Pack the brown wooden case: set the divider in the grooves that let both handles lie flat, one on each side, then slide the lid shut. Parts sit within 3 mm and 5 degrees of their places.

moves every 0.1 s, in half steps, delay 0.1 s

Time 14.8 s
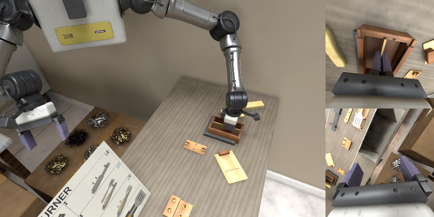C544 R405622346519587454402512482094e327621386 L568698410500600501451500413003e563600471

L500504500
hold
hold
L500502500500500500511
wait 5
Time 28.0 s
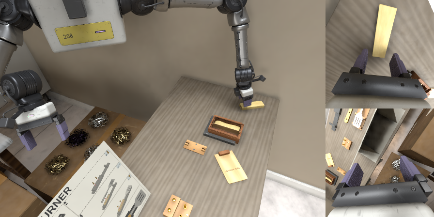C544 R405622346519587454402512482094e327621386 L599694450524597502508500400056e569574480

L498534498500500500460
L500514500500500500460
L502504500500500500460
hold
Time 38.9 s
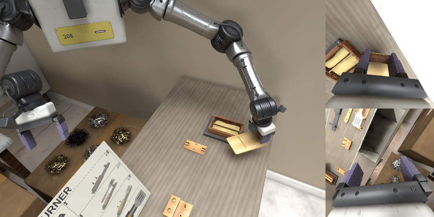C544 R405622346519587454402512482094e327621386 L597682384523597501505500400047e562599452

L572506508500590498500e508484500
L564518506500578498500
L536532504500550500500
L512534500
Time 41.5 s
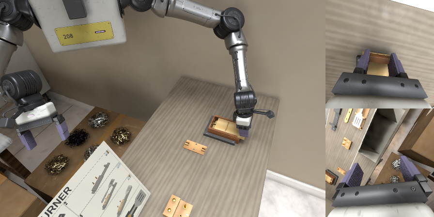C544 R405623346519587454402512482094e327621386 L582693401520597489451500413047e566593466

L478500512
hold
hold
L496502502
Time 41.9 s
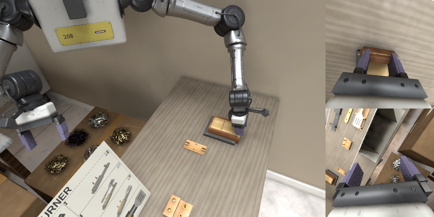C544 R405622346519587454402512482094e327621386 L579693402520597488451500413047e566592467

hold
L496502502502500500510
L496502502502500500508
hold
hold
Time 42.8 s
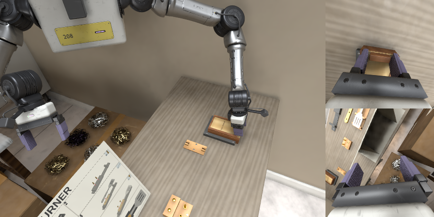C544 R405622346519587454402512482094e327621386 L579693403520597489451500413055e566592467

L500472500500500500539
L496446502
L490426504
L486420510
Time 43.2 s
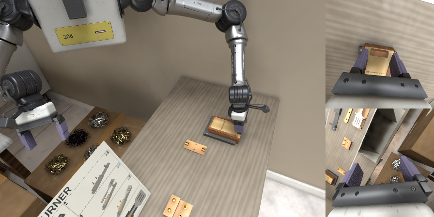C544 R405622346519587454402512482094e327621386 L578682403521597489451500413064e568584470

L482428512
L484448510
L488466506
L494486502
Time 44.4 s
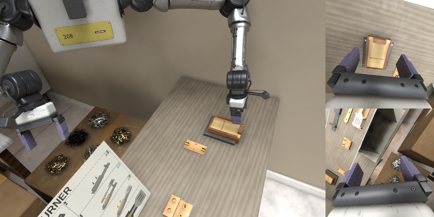C544 R405622346519587454402512482094e327621386 L574670405520597489451500413094e570574473

done
